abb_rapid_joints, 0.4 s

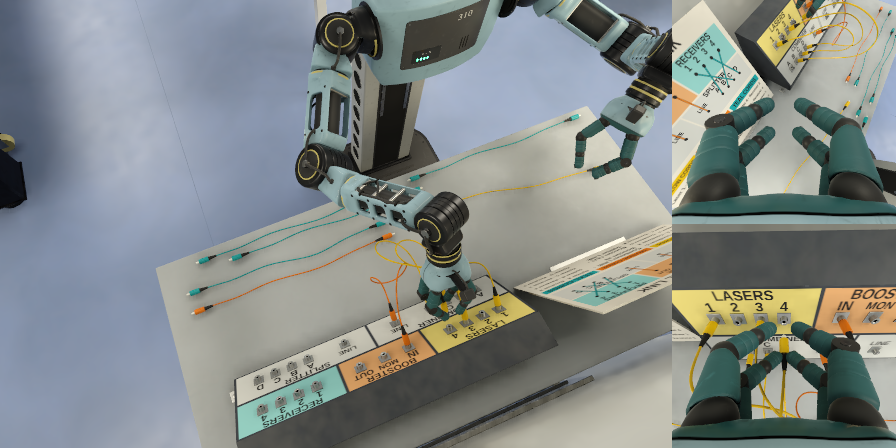R joints 65 30 -38 81 44 -97 117, 647 -239 196, 47 0 -88, 0 -100 0, 14, tips 19 -15 131, 19 15 131, -19 10 130, -19 -10 130. L joints 64 39 -31 106 83 -89 84, 523 103 300, 35 -61 -71, -87 -50 0, 19, tips 19 18 131, 19 -18 131, -19 -18 131, -19 18 131. Torso joints 639. Base. Camera 767 -489 1075, -37 12 -92, 37 93 -3
T_ROB_R: MoveAbsJ [65.2,30.3,-37.7,81.5,43.9,-97.4,116.7], vmax, fine, tool0;
T_ROB_R: g_MoveTo 13.8;
T_ROB_R: Set_thumb [18.6,-15.1,131.3];
T_ROB_R: Set_index [18.6,15.0,131.1];
T_ROB_R: Set_middle [-18.6,9.9,129.8];
T_ROB_R: Set_ring [-18.6,-9.6,129.7];
T_ROB_L: MoveAbsJ [63.6,38.6,-31.2,106.3,83.1,-89.1,84.0], vmax, fine, tool0;
T_ROB_L: g_MoveTo 19.5;
T_ROB_L: Set_thumb [18.6,18.0,131.3];
T_ROB_L: Set_index [18.6,-17.6,131.2];
T_ROB_L: Set_middle [-18.6,-17.9,130.9];
T_ROB_L: Set_ring [-18.6,17.7,131.0];
Set_torso [639.2];
Set_base [0.0,0.0,0.0];

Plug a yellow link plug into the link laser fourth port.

T_ROB_R: MoveAbsJ [65.1,29.6,-38.3,80.1,42.9,-95.9,116.3], vmax, fine, tool0;
T_ROB_R: g_MoveTo 13.7;
T_ROB_R: Set_thumb [18.6,-14.7,131.4];
T_ROB_R: Set_index [18.6,15.2,131.2];
T_ROB_R: Set_middle [-20.6,2.9,126.8];
T_ROB_R: Set_ring [-20.6,-2.6,126.7];
T_ROB_L: g_MoveTo 19.4;
T_ROB_L: Set_thumb [18.6,18.4,131.3];
T_ROB_L: Set_middle [-18.6,-18.7,131.7];
T_ROB_L: Set_ring [-18.6,18.2,130.7];
Set_base [0.0,-0.1,0.0];
